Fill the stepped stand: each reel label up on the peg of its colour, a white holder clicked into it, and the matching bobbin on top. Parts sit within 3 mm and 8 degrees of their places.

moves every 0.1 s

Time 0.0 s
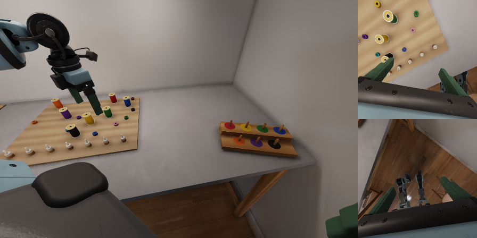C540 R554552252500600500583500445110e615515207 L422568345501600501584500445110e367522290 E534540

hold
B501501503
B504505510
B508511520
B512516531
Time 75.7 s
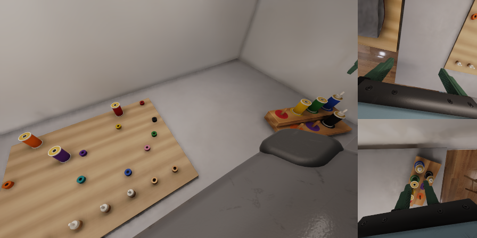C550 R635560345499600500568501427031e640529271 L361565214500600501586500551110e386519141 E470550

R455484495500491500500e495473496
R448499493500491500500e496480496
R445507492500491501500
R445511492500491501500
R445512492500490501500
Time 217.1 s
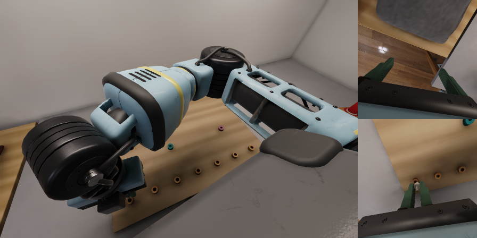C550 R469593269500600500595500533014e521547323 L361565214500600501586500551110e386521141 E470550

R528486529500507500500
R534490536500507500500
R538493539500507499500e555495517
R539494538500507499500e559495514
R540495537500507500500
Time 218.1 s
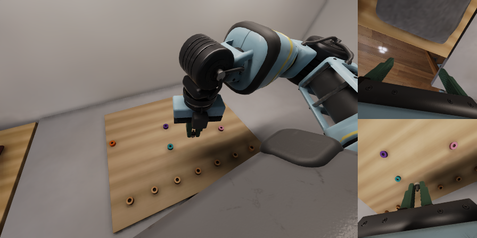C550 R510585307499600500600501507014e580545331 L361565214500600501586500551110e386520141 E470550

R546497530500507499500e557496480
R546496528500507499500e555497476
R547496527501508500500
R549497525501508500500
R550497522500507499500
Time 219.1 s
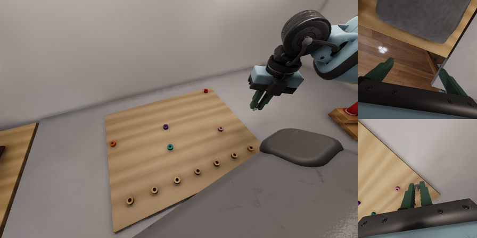C550 R561583330499600500598502481014e630542296 L361566214500600501586500551110e385521141 E470550

R553496511500507499500e521501464
R553496510500507500500e518503465
R554496508500507500500
R554496507500508499500
R554495506500508499500
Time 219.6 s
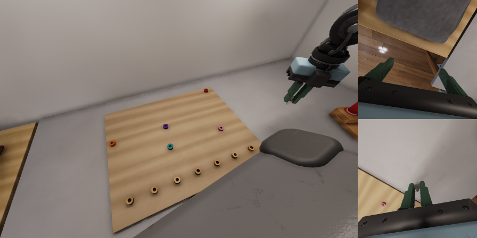C550 R593579336499600500594501466014e639542277 L361565214500600501586500551110e386521141 E470550

R554495505500507499500
R554495505500507500500
R554494504500507500500
R555494504500507499500
R554494503500507499500e502487485
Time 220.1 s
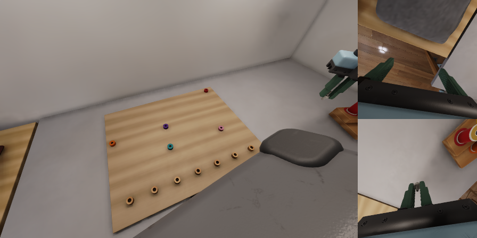C550 R622577339498600500589502455014e642540266 L361565214500600501586500551110e386521141 E470550

R554493503500507499500e501486489
R554492503500507499500
R554493502500507500500
R553494502500507500500e498490502
R550499501500507499500
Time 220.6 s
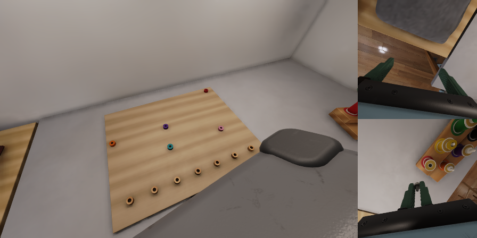C550 R652573340498600500582502443014e642534264 L361565214500600501586500551110e386521141 E470550

R543504501501507499500
R528511501501505499500
R513514501
R504510500
R501504500500501500500
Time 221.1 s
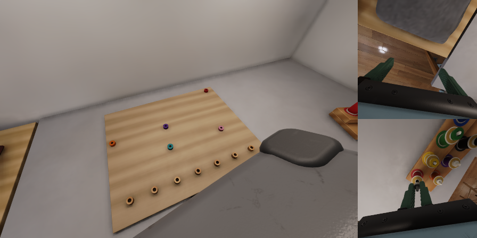C550 R662578340499600501579502438014e642533265 L361565214500600501586500551110e386521141 E470550

R500501500
hold
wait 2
R499502500
R499504501
R500505501
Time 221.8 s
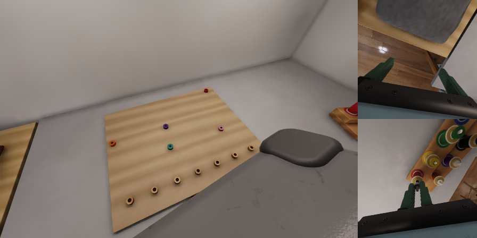C550 R662579340498600501578502438014e642534266 L361565214500600501586500551110e386521141 E470550

R500506500
R500506500
R500505500
R500506500
R500506500
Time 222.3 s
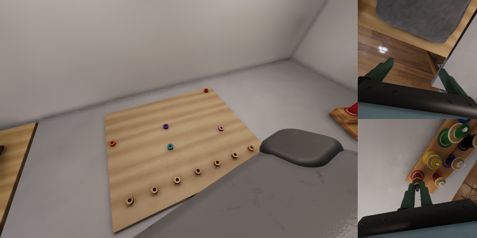C550 R662582340498600501578502438014e642534265 L361565214500600501586500551110e386521141 E470550

R500507500
R500507500
R500508500
R500508500
R500508500
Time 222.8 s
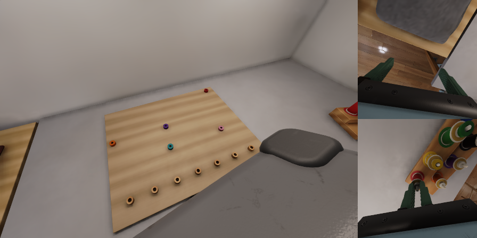C550 R662584340499600502578502438014e642534265 L361565214500600501586500551110e386521141 E470550

R500510500
R501501501
hold
hold
hold
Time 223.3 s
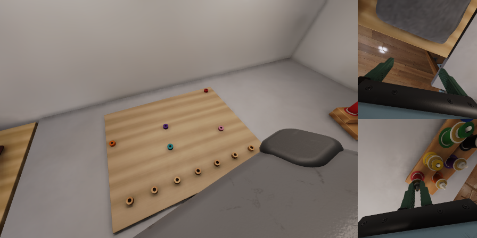C550 R662584340498600501578502438014e642534265 L361565214500600501586500551110e386521141 E470550

hold
R500501500
R500501500500500500517
hold
hold
hold
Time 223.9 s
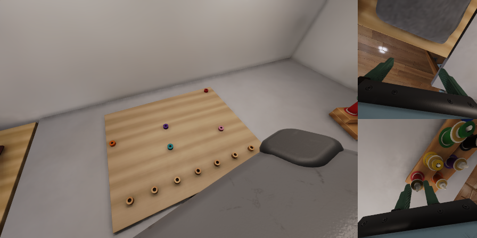C550 R662584340498600501578502438031e642534265 L361565214500600501586500551110e386521141 E470550

R500497499
R500487499
R499475500
R495462500499499500500
R489454500
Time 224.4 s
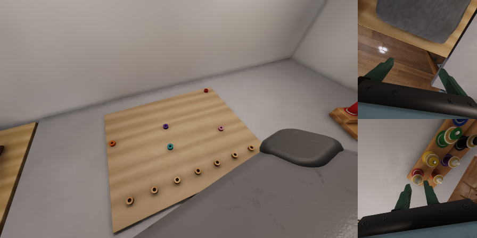C550 R661574340498600501579502438031e641531266 L361565214500600501586500551110e386521141 E470550

R476455499500498500500e496478499
R463463498500497500500e494467491
R452478497500496500500e495473489
R445493497500496500504
R444505497500496500500
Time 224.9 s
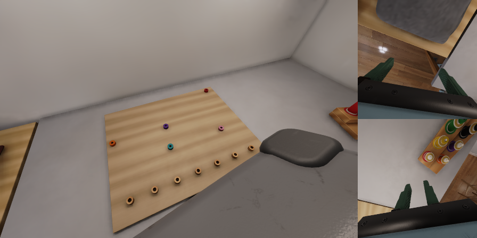C550 R641558338499600500582501443031e639520263 L361565214500600501586500551110e386521141 E470550

R444510496500497501500
R444512496500497501500
R444513496500496501500
R444513496500496501500e500506512
R444513496500497501500e500509516
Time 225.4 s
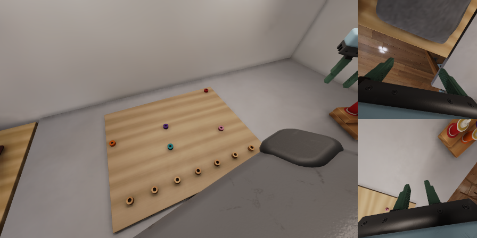C550 R611564336500600500585500448035e639521265 L361565214500600501586500551110e386521141 E470550

R444513496500497501500
R444513496500496501500
R445512497500496501500
R445512497500497501500
R445513496500497500500
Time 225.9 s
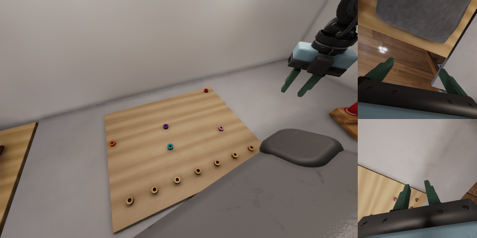C550 R581571334499600500589501453035e636527280 L361565214500600501586500551110e386521141 E470550

R444513496500496500500
R444513496500496501500
R445512496500497501500e465551553
R445512496500497501500e457543549
R444512496500497500500e454528544
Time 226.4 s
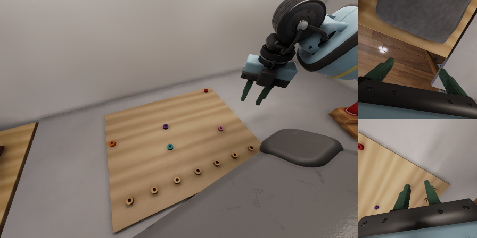C550 R551577331499600500591501459035e620551308 L361565214500600501586500551110e386521141 E470550

R444513496500497500500e456514537
R445512496500496500500e457504532
R445512496499496501500e456498528
R445512496499496501500e456494525
R445513496500497501500e454489522
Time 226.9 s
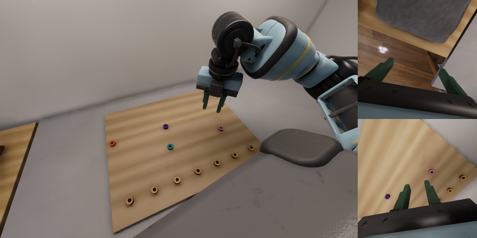C550 R521584329500600499594500466035e595553325 L361565214500600501586500551110e386521141 E470550

R445513496500497500500e452492519
R446513496500496500500e450500515
R447516496500496501500e450508510
R451520496500497501500e454511506
R458522497500497501500e462510503
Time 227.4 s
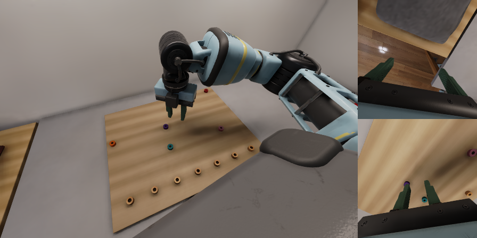C550 R493592326501600499596499472035e568554332 L361565214500600501586500551110e386521141 E470550

R473521498
R487517499500499501500
R496510499500499500500
R499504500
hold
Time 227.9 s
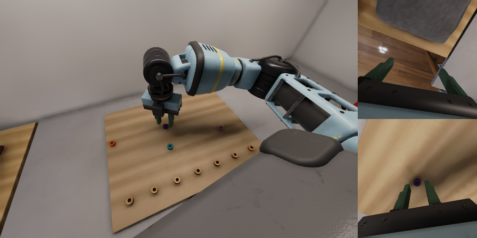C550 R485599326501600499597499474035e561557332 L361565214500600501586500551110e386521141 E470550

hold
R500500500
hold
R500502500
R500509500
R500514501
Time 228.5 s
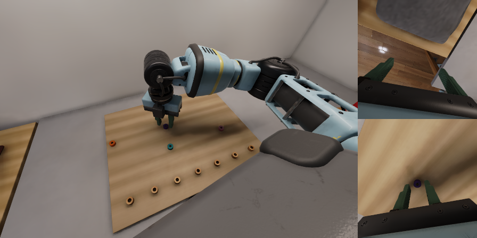C550 R485602326500600499597499474035e561558332 L361565214500600501586500551110e386521141 E470550

R500512501
R501507500
hold
hold
R499500500500500500466
hold
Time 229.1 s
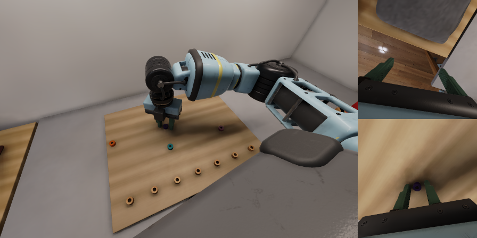C550 R485604326500600499597499474035e562559332 L361565214500600501586500551110e386521141 E470550

hold
hold
hold
hold
R500491500
R503483500
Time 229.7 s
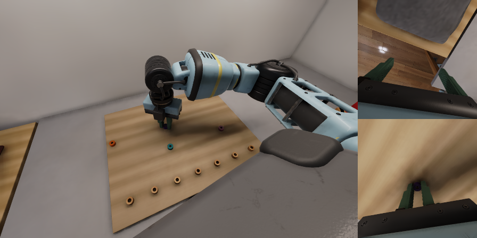C550 R485603326501600499597499474019e561559332 L361565214500600501586500551110e386521141 E470550

R515481500500502500500
R530485500500505500500
R543487500500506501500
R552489500500505500500
R556492500500505499500
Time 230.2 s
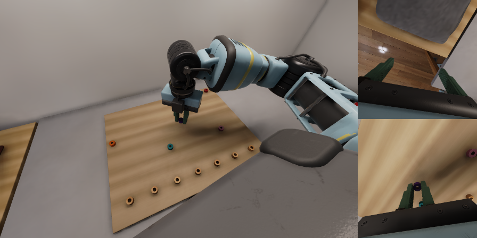C550 R499595326499600500595501468019e579555330 L361565214500600501586500551110e386521141 E470550

R556493500499506499500
R556494500499506500500
R556494499500505500500
R556494499500505499500
R556494500500505499500
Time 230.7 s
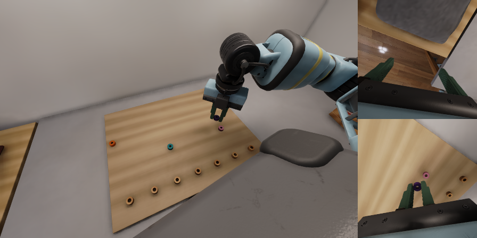C550 R533591326499600500591500457019e609550317 L361565214500600501586500551110e386521141 E470550

R556493500500506500500
R556493500500506500500
R556493500500505500500
R556493500500505499500
R556493499500506499500e529485448
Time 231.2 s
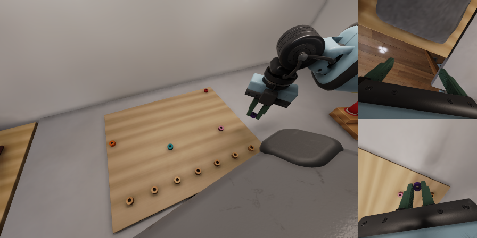C550 R563588326499600500586501448019e632541292 L361565214500600501586500551110e386521141 E470550

R557494500500506500500e523488448
R556494500500505500500
R556494500500505499500
R556493500500506499500
R556493500500506500500e506495463
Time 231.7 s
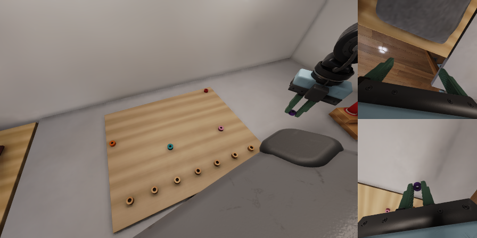C550 R593585326499600500580501440019e642534265 L361565214500600501586500551110e386521141 E470550

R556493499500505500500e504497467
R556493500500505499500e502497474
R556493500500506499500e501498478
R556494500500506499500e500498484
R556494499500506499500e500499487
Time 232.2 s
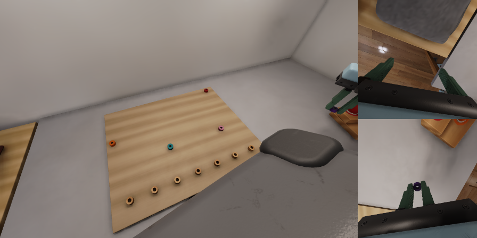C550 R624581326498600500573502432019e643533251 L361565214500600501586500551110e386521141 E470550

R556494499500505499500e500499492
R556493500500505500500e500499497
R556493500500506500500e500498502
R556493500500506499500e500498506
R556494500500505499500e500498512
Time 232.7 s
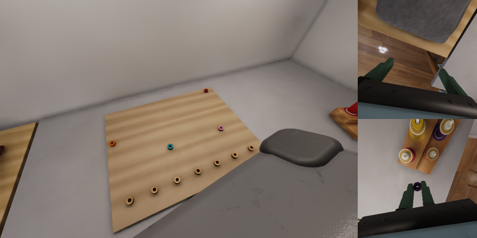C550 R654578326498600500565502424019e643533250 L361565214500600501586500551110e386521141 E470550

R556495501500505499500e499499515
R555497501500506499500e499500521
R553501501500506499500
R548506501500505499500
R533511501500503499500
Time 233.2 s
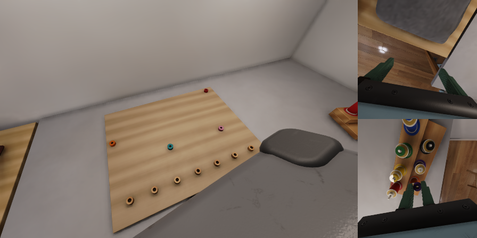C550 R683578326497600501557502418019e642533262 L361565214500600501586500551110e386521141 E470550

R517513501500502499500
R506509501
R502504501
hold
hold
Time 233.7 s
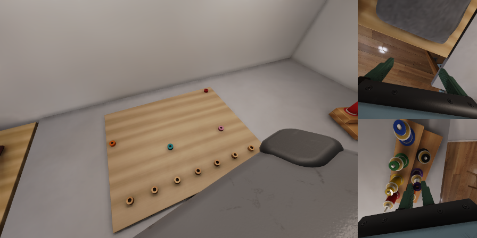C550 R688582327498600501556502417019e642534265 L361565214500600501586500551110e386521141 E470550

hold
R499501501
R499503501
R499505501
R500506501
R500506500
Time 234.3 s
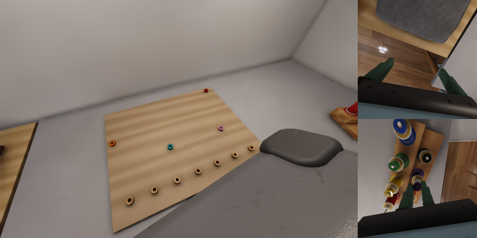C550 R687583327498600501556501417019e642535265 L361565214500600501586500551110e386521141 E470550

R500506500
R500505500
R500505500
R500506500
R500506500
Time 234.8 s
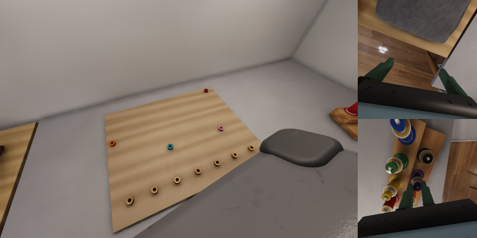C550 R687587327498600501556502417019e642535265 L361565214500600501586500551110e386521141 E470550

R500504500
R500502500
hold
hold
R500501500500500500515
hold
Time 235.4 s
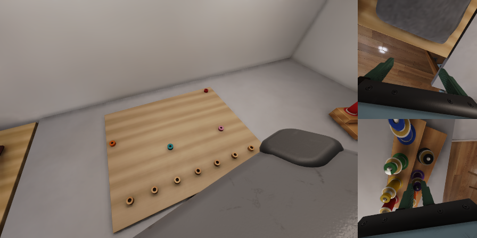C550 R687588327498600501556502417023e642536265 L361565214500600501586500551110e386521141 E470550

hold
hold
R500495500
R500484500
R496476500500499500500e499495498
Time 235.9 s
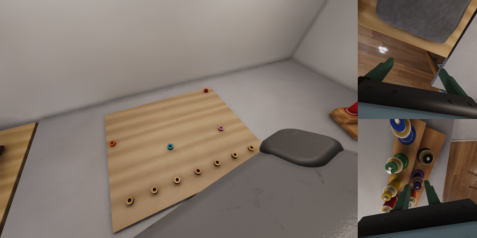C550 R687585327498600501556502417034e642535265 L361565214500600501586500551110e385521141 E470550

R484475500500497500500e501495491
R470479500500494500500e502494482
R455488500500493500500e503496476
R443496500500493500500e502498472
R435501501500493500500e501500476
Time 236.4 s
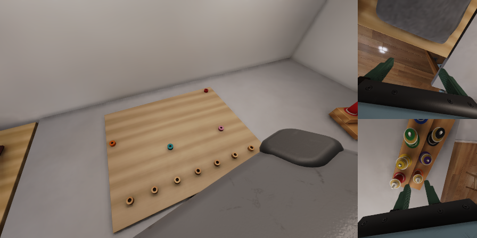C550 R669576327499600501564501423034e643532255 L361565214500600501586500551110e386521141 E470550

R430505501500492501500e501502484
R428506501500491501500e500501490
R428506501500492501500e500501497
R427506501500492501500e500502506
R427506501500491501500e500502513
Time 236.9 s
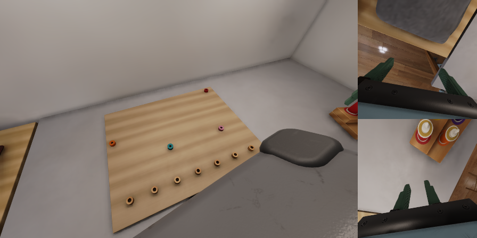C550 R631578327500600501575501433034e643533250 L361565214500600501586500551110e386521141 E470550

R427507501500491502500e500503519
R428506501500492502500e499505527
R428506501500492501500e497506536
R427506501499492501500
R427506500499492501500
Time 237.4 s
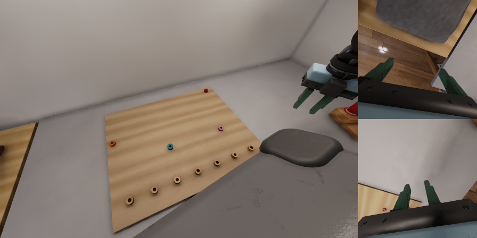C550 R593581327499600500584501446034e642535267 L361565214500600501586500551110e386521141 E470550

R428505499500492501500
R428505498500491501500
R428505497500491501500
R429505496500492501500
R429505494500492501500
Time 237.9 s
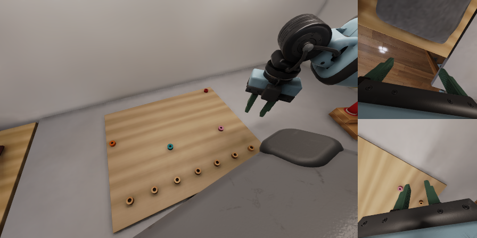C550 R554584325500600500591500460034e627543300 L361565214500600501586500551110e385521141 E470550

R429505493500492501500e442519559
R429505492500492500500e435514553
R429504491500492500500e431512545
R429505490499492501500e429505536
R430506489500491501500e431498528
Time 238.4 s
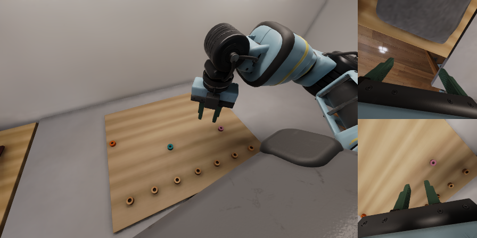C550 R516586320500600499596500474034e591551327 L361565214500600501586500551110e386521141 E470550

R430505489500491501500e427496520
R429504488500491501500e428491513
R429505489500492501500e429491506
R430505489500492501500e429496499
R430506489500492500500e431499493
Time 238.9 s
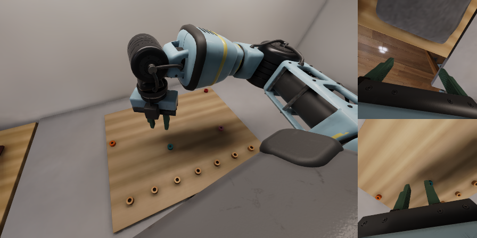C550 R479589314500600500599499489034e552548333 L361565214500600501586500551110e386521141 E470550

R430507490500491501500
R432509490500491501500
R439512491500492501500
R450517493500492501500
R469518497500494501500
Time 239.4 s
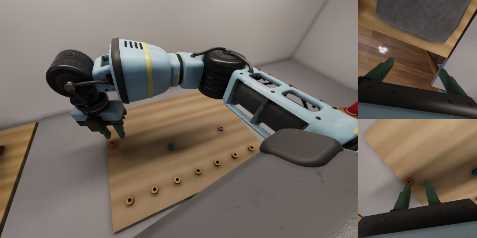C550 R445594308501600500600499504034e520548323 L361565214500600501586500551110e386521141 E470550

R485516499500496501500
R494511501
hold
hold
hold
